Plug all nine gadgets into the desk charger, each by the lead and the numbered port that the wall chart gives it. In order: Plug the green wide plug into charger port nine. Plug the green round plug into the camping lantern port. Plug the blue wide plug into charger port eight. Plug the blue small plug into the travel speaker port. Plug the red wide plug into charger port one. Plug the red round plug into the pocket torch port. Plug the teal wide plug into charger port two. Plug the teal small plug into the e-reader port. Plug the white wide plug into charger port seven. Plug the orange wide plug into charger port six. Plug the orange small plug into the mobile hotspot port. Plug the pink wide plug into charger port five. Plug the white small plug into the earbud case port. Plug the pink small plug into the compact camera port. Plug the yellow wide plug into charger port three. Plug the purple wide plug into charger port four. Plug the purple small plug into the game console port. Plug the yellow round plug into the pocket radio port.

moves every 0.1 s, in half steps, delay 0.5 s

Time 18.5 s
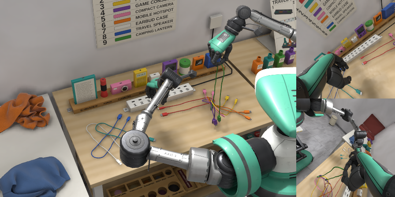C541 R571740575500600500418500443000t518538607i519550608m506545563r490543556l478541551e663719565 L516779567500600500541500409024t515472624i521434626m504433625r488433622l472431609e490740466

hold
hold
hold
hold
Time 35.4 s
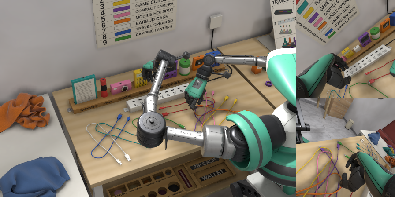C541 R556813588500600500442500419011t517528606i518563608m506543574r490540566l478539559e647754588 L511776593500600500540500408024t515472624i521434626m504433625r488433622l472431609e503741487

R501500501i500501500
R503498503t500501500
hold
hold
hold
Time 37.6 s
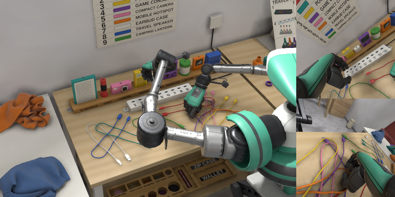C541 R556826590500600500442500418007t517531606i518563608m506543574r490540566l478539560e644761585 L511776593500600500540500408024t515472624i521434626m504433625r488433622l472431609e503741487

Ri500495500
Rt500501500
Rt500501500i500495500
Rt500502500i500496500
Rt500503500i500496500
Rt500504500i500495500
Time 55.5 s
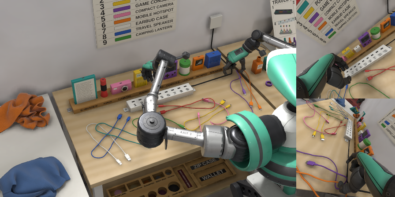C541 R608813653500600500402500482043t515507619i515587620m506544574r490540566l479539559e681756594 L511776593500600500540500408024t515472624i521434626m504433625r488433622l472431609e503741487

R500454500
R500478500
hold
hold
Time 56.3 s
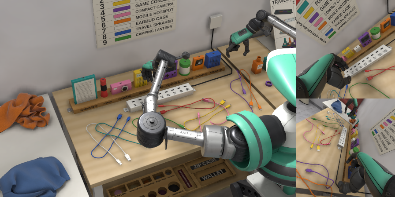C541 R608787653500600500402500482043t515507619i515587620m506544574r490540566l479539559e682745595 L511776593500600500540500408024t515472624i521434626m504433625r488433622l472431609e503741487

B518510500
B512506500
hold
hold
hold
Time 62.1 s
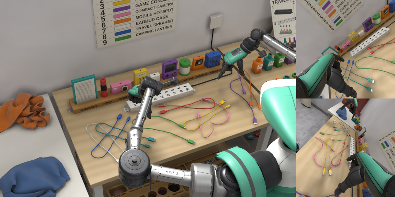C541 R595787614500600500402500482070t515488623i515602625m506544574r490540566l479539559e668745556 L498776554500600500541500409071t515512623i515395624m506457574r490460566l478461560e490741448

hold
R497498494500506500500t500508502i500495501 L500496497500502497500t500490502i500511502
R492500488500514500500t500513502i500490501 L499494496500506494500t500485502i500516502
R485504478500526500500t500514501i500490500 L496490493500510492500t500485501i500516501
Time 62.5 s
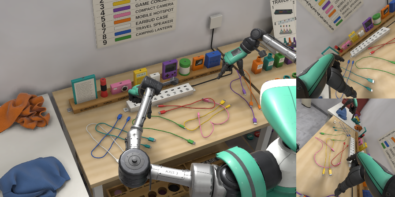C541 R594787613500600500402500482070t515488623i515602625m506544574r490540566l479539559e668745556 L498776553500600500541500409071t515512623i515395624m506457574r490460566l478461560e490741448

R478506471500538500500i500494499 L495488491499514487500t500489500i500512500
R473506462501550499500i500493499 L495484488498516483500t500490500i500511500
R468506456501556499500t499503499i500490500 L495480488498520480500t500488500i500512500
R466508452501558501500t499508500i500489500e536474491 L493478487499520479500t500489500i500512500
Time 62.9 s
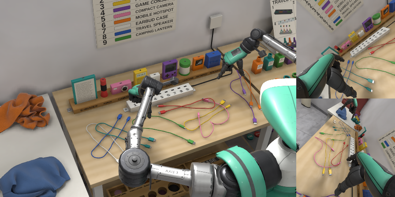C541 R594787613500600500401500483068t515490623i515600625m506544574r490540566l479539559e668745556 L498776554500600500540500408068t515510623i515398624m506457574r490460566l478461560e490741448

R466508452501558501500t500511500i500488500 L493480487501522480500t500491500i500512500
R466508452501560501500t500509500i500488500 L493482487499522479500t500491500i500505500
R464506452500560500500t500509500i500494500 L493480487498522480500t500490500i499506500
R464508452499560501500t500509500i500494500 L493482490498520480500t501499499i500505499
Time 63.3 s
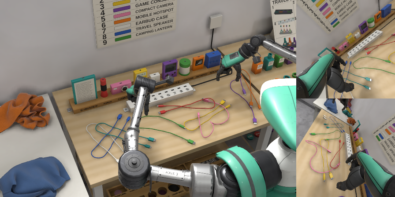C541 R590788608501600500400501508047t515504625i515588626m506544574r490540566l479539559e677744555 L497774552509600499532496405040t515492625i515417625m506457574r490460566l478461560e490741446

R465508453499560501500t500510500 L493482490499520479500t501494498i501512498m500500498r500499498l501499498
R465508453501560501500t501502499i501493499e450476505 L495482488499520479500t500499500i500501500m500499500r500499500l501500500
R465508453501560501500t500502500i500499500e442478505 L495480488498522480500t500493499i500504499m500500499r500500499l500500499
R464506452501560501500t500502500e430484505 L495482488498522480500t499501501i499496501m500500501r500500501l500500501
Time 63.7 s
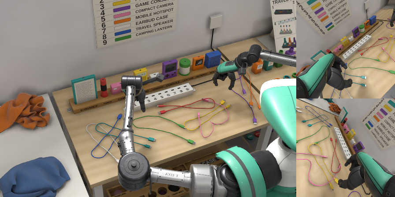C541 R584790598501600500411500546030t515514625i515573626m506544574r490540566l479539559e682739553 L496770550523597496516492402021t515480625i515431626m506457574r490460566l478461560e490742445

R465508453500560500500t500503500e421490503 L493484487498522480500t500499500i500499500
R464508452500560500500e414488498 L495482488499520479500i500497501
R464506452500560500500 L493480490499520479500
R465508451500560500500 L495482488498522480500
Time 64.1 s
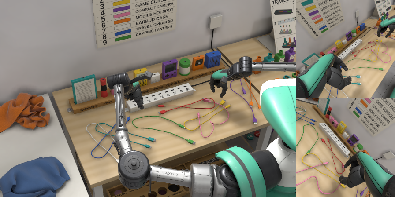C541 R577792588500600499438501578017t515524625i515567625m506544574r490540566l479539559e676735554 L496766547536593491500490400010t516473624i516439625m506457573r490459565l479461559e490742447

R465510451500558500500 L495482488498522480500
R465514448500556500500 L496482490498522480500
R461520443500554500500 L496484490497520479500
R456530435500548500500e406524467 L496484490497522479500
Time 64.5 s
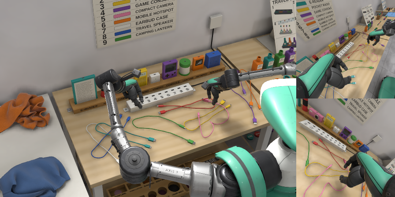C541 R569794579500600500475500597015t515526624i515567626m506544574r490540566l479539559e661732555 L495762544547587484484491402010t515472624i516436625m506456574r490460566l479461560e491742452

R449540427500540500500 L495482488498522480500
R450546429500532500500e421556462 L496484490499520482500
R456544435499526501500e435574465 L497486491499516484500
R466536449499518501500e453560470 L500490494498512489500
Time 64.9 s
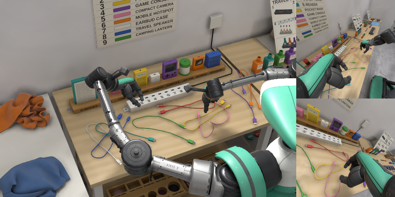C541 R562796569499600500516500599015t515526624i515567626m506544574r490540566l479539559e643733552 L494758542555580475468493406011t515472624i516435626m506456574r490460566l479461560e492742459

R479524465499510501500 L502490496499508493500
R489510483500504500500
hold
R500500500
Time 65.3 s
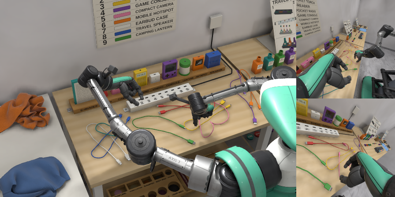C541 R552803555500600500544500590015t515526624i515567626m506544574r490540566l479539559e624741545 L493754539562571466454498411011t515472624i516435626m506456574r490460566l479461560e496741469

hold
R501502501
R501506499
R500514497
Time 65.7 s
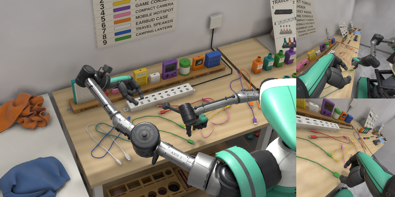C541 R547808547499600499552501585015t515526624i515567626m506544574r490540566l479539559e617749540 L493752538564567462448500414011t515472624i516435626m506456574r490460566l479461560e499740475

R499526496
R499536496e497528494
R500540494e500538494
R502540496e500536494
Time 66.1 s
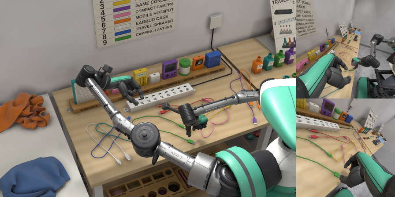C541 R547809548499600500552501585015t515526624i515567626m506544574r490540566l479539559e617749540 L493752538564567462448500414011t515472624i516435626m506456574r490460566l479461560e499740475

R500534497
R500524500
R500516500
R501510499e501514499
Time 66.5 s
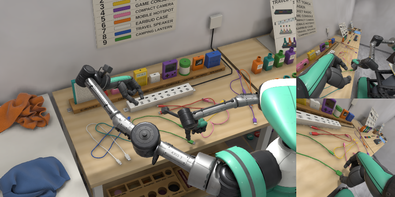C541 R547815547499600499552501585015t515526624i515567626m506544574r490540566l479539559e617752539 L493752538564567462448500414011t515472624i516435626m506456574r490460566l479461560e499740475

hold
R500500500
R500500500
hold
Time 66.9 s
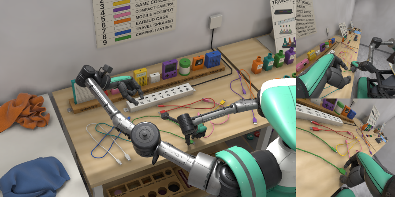C541 R547821546499600499552501585015t515526624i515567626m506544574r490540566l479539559e617758538 L493752538564567462448500414011t515472624i516435626m506456574r490460566l479461560e499740475

hold
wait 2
R499498499
hold
hold
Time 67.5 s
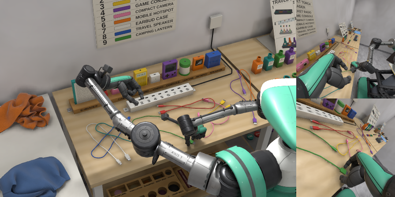C541 R547822546499600499552501585015t515526624i515567626m506544574r490540566l479539559e617759538 L493752538564567462448500414011t515472624i516435626m506456574r490460566l479461560e499740475

hold
R501502499t500505500i500494500
R501504499
Rt500505500i501493500
Rt500504500i501492500
Rt500504500i501492499
Rt500504500i501491499
Rt500503499i501493498
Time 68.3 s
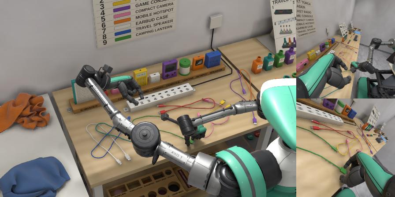C541 R547822546499600499552501585013t515527624i515566626m506544574r490540566l479539559e617759537 L493752538564567462448500414011t515472624i516435626m506456574r490460566l479461560e499740475

Rt501508497i502489496m500500498r500500498l500501499
Rt501512496i502485495m500500497r500500497l501500497
Rt501513496i502487495m500500497r500500497l501500497
Rm500500497r500500497l501501497
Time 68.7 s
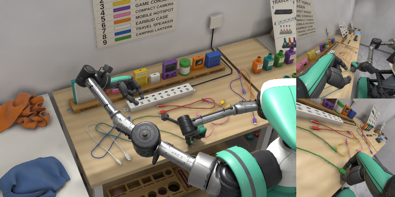C541 R547822546499600500552501585005t515532625i516561627m506544574r490540566l479539559e617760538 L493752538564567462448500414011t515472624i516435626m506456574r490460566l479461560e499740475

R500500500m500500497r500500497l501500498
R500494500t501512497m500500497r500500497l500500498
R500480500
R501464499i502488496m500500497r500501497l500500498 L503500500
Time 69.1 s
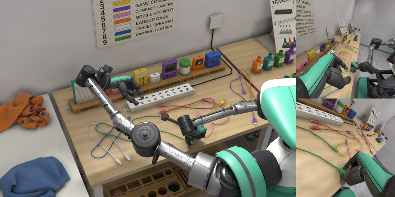C541 R547822546499600500552501585004t515532624i516558626m506544572r490540564l479539558e617760538 L493752538564567462448500414011t515472624i516435626m506456574r490460566l479461560e499740475

R503448500497498503500 L513500502
R506440503494496508500 L525502504
R513440505487494515500t502513496m500500497r499501498l500501499 L546506506e476514459
R518446508481490523500e563468548 L568508508
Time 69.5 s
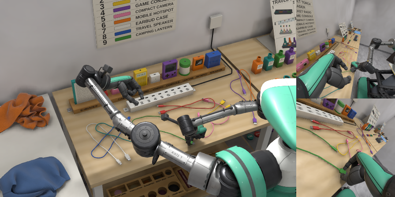C541 R547822546499600500552501585004t515532624i516558626m507544568r490540561l479539555e617759538 L493752538564567462448500414011t515472624i516435626m506456574r490460566l479461560e499740475

R525456512473484533500e591470557 L589510510
R531464515469480543500m500501499r500501499l500501499e614488555 L601510515
R533472515466480545500 L607512515
R533474515463480545500 L608510517
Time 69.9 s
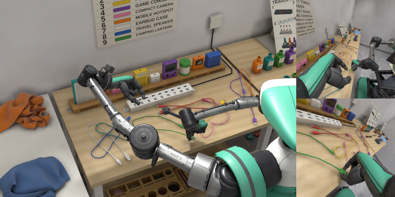C541 R547813546497600498551504586004t515532625i516558626m507544566r490541558l479539553e619756540 L495753539564567462448500414011t515472624i516435626m506456574r490460566l479461560e498741472

R532478514463478545500e620552517 L607512515
R531478515464478547500 L607512515
R531478515464478547500 L604514515
R529478514464478547500 L600514516e504504510
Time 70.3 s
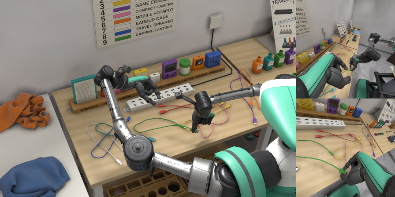C541 R551803547477595480539528588004t515532625i516558626m507545563r490542557l478541552e636752551 L512755541563567461448500415011t515472624i516435626m506456574r490460566l479461560e494744463

R528480512462478547500 L587520515
R528480512462478547500 L573526514
R528480512464480547500 L553538513
R525480512464480547500 L539544513
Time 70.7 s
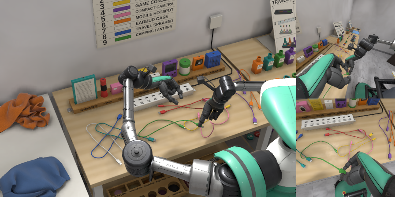C541 R556797549454575453512558581005t515532625i516558626m507545563r490542556l478541551e660760555 L533757544563567461448500415011t515472624i516435626m506456574r490460566l479461560e493747461

R521482511467480541500 L528542510
R518484508472484537500 L519536509
R513488505479488528500 L514526506
R508494503487492518500 L510518505
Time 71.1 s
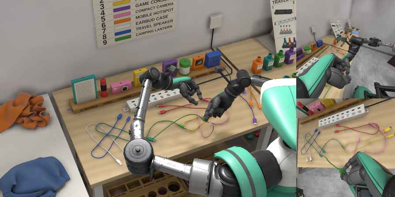C541 R562791551443543430479575563005t516532625i516558626m507545563r490542556l478541551e676769551 L552762547563567461448500415011t515472624i516435626m506456574r490460566l479461560e494749464

R503496500493496510500
hold
L500500500
hold
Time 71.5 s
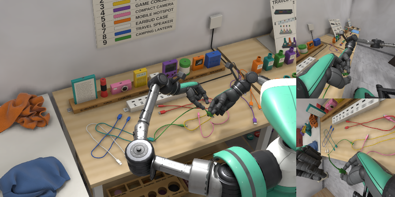C541 R566786553445510417450576541005t516532625i516558626m507545563r490542556l478541551e682778547 L558770549564567461448500414011t515472624i516435626m506456574r490460566l479461560e495752466

hold
hold
hold
B502499500
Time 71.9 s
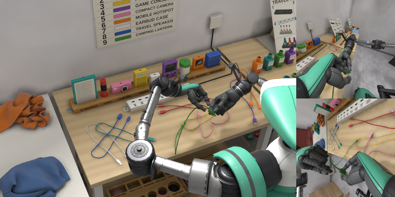C541 R568785553448499415442574535005t516532625i516558626m507545563r490542556l478541551e681781545 L559772550564567461448500414011t515472624i516435626m506456574r490460566l479461560e495753467

B508497500
B516493500
B525489500
B530487500
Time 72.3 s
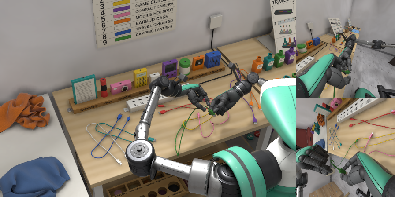C541 R568785553448499415443574535005t516532625i516558626m507545563r490542556l478541551e681781545 L559772550564567462448500414011t515472624i516435626m506456574r490460566l479461560e495753467

R503502506 B533486499
B532486499
B529487500
Rt501513496i502489497l500501500 B522490500
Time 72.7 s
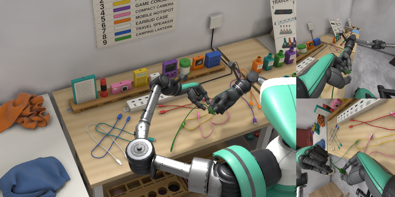C541 R567785556448500415443574535005t516532625i516558626m507545563r490542556l478541551e681781548 L559772552564567462448500414011t515472624i516435626m506456574r490460566l479461560e495753470

B514494500
hold
hold
hold
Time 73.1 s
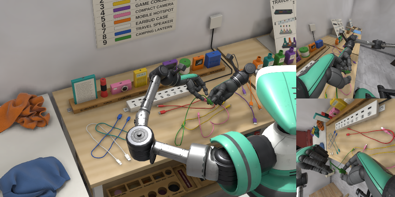C541 R568785571448499415443574535005t516532625i516558626m507545563r490542556l478541551e682781562 L559773568564567461448500414011t515472624i516435626m506456574r490460566l479461560e495753484

hold
hold
hold
hold
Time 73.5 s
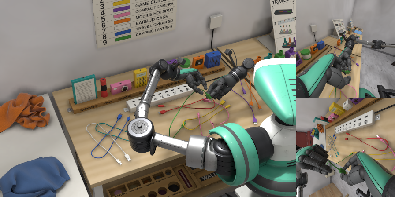C541 R568785578448499415443574534004t516533624i516559626m507545563r490543556l478542551e681781569 L559773575564567461448500414011t515472624i516435626m506456574r490460566l479461560e495753491

hold
hold
hold
L506502503501500499500
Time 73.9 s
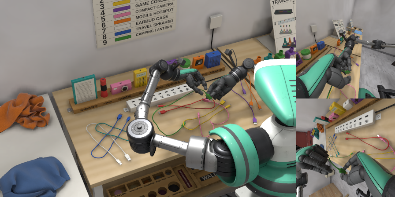C541 R568785578448499415443574535004t516533624i516559626m507545563r490543556l478542551e681781569 L559772574564567461448500414011t515472624i516435626m506456574r490460566l479461560e495753491

L511504503502500496500
L517508506503502492500
L518512508505502490500
L518520511505500490500
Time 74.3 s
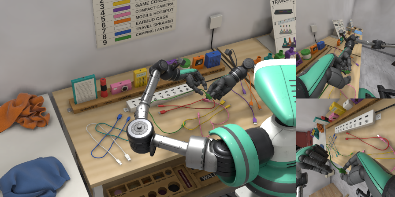C541 R568785577448499415443574535004t516533624i516559626m507545563r490543556l478542551e681781569 L559772574564567461448500414011t515472624i516435626m506456574r490460566l479461560e495753491

L512524510504500493500
L507528507
L504526504
L504524502
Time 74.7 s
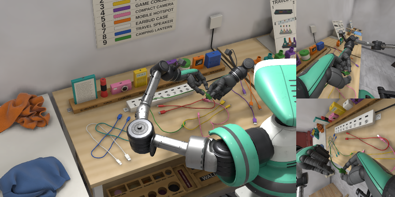C541 R568785577448499415443574535004t516533624i516559626m507545563r490543556l478542551e681781569 L561773575565565462448503415011t515472624i516435626m506456574r490460566l479461560e496754492

L506518497
L506512495
L504508496
hold
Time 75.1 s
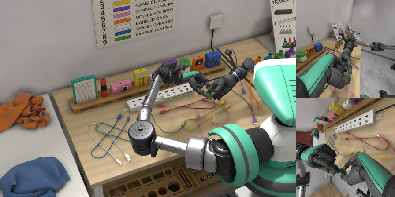C541 R568785577448499415443574535004t516533624i516559626m507545563r490543556l478542551e681781569 L564778577568563463448507415011t515472624i516435626m506456574r490460566l479461560e497758493

Lm500500501
hold
hold
hold
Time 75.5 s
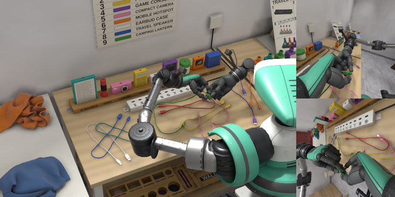C541 R568785577448499415443574535004t515533624i516559626m507545563r490543556l478542551e681781569 L565782577569563463448507415011t515472624i516435626m506457574r490460566l479461560e497760493

hold
hold
L504498499504500504500t500497501i500505500
L506496497507498507500i500506500
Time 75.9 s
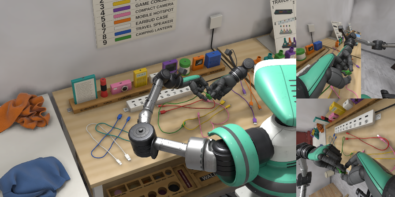C541 R568785577448499415443574535004t515533624i516559626m507545563r490543556l478542551e681781569 L565782577569563463448507415011t515472624i516435626m506457574r490460566l479461560e497760493

L504496496505498506500t500496500i500506500
Rt504512496 L503500497503500503500t500494500i501506500
L501500499i501506500
Lt500495500i501507500
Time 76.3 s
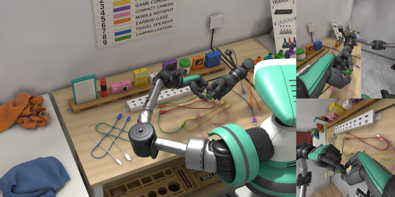C541 R568785577448499415443574535004t515533624i516559626m507545563r490543556l478542551e681781569 L565782577568563463448507415011t515472624i516435626m506457574r490460566l479461560e497760493

Lt500498499i500503499
Lt500493498i501509497m500500499r500500499l500500499
Lt501489497i502513496m500500497r500500497l500500497
Lt501488496i503514495m500500497l501500497
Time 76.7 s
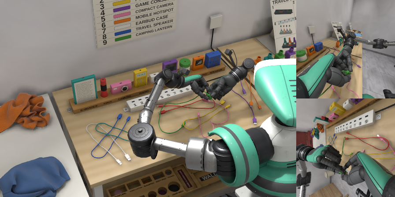C541 R568785577448499415443574535004t514533624i516559626m507545563r490543556l478542551e681781569 L566782577566567466448508415003t515467625i516442626m506457574r490460566l479461560e497759492

Lm500500497r500500497
Lm500500497r500500497l501499498
Lm500500497l501500498
Lm500500497r500500497l500500498
